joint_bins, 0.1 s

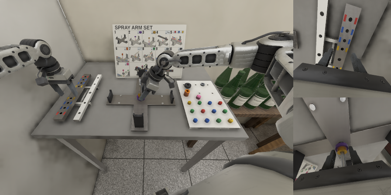R joints 89 48 -104 98 -81 49 -25, 489 -137 31, 16 44 -88, -94 35 0, 42. L joints 89 21 -97 48 95 -84 -173, 599 195 51, 0 0 -100, 34 94 0, 58. Torso joints 458. Base. Head -20 46. Camera 115 -28 417, 65 -24 -72, -34 -94 0

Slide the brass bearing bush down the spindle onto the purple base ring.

128 128 128 128 128 128 128 97 128 128 128 128 128 128 128 134 128 128 128 128 128 128
